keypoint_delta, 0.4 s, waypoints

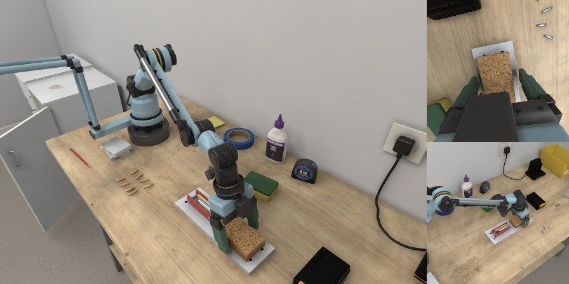R 47 559 417, 17 97 -19, -75 0 -66, 90. Camera 596, -1 57 82, 100 2 0

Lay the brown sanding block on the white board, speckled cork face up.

R498439502504499503497500498
